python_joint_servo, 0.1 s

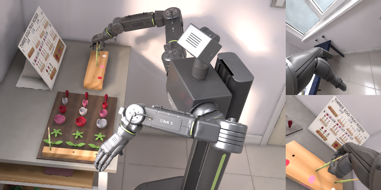R joints 67 115 -87 96 96 -30 3, 328 -654 148, 6 -3 -100, 92 -38 7, 0, tips 15 30 91, 16 45 92, 6 37 57, -8 34 51, -18 34 45. L joints -18 131 32 118 93 -65 74, 484 272 353, 0 0 -100, -94 -34 0, 81, tips 13 10 103, 18 -89 104, 3 -90 105, -11 -90 102, -24 -88 86. Torso joints 689. Base. Camera 726 1116 1402, -28 -71 -65, -95 29 10
right.servo_j([1.166, 2.014, -1.526, 1.674, 1.681, -0.522, 0.048])
right.gripper.move(0.000)
right.move_thumb(0.015, 0.030, 0.091)
right.move_index(0.016, 0.045, 0.092)
right.move_middle(0.006, 0.037, 0.057)
right.move_ring(-0.008, 0.034, 0.051)
right.move_little(-0.018, 0.034, 0.045)
left.servo_j([-0.309, 2.288, 0.567, 2.060, 1.619, -1.139, 1.283])
left.gripper.move(0.081)
left.move_thumb(0.013, 0.010, 0.103)
left.move_index(0.018, -0.089, 0.104)
left.move_middle(0.003, -0.090, 0.105)
left.move_ring(-0.011, -0.090, 0.102)
left.move_little(-0.024, -0.088, 0.086)
torso.move(0.689)
base.move(0.000, 0.000, 0.000)

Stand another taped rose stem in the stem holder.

right.servo_j([1.163, 2.009, -1.545, 1.672, 1.678, -0.500, 0.049])
right.move_thumb(0.016, 0.033, 0.089)
right.move_index(0.017, 0.042, 0.090)
right.move_middle(0.006, 0.037, 0.056)
